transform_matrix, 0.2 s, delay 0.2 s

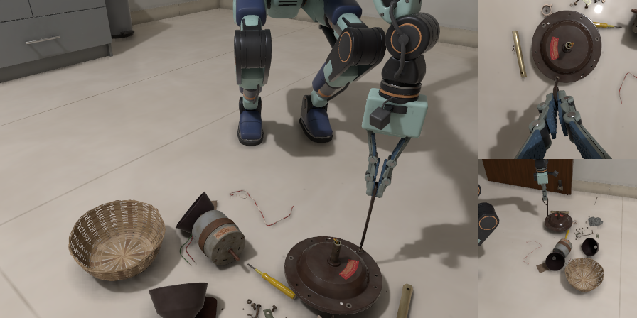R 579 53 215, 5 -3 -100, -45 -89 1, 4. Camera 1139 -259 636, -85 7 -53, 8 100 0
matrix: 0.889 -0.455 0.048 0.579 -0.454 -0.891 -0.030 0.053 0.056 0.005 -0.998 0.215; gripper: 0.004

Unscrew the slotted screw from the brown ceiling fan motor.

matrix: 0.949 0.312 0.048 0.579 0.312 -0.950 0.008 0.045 0.049 0.007 -0.999 0.213; gripper: 0.000
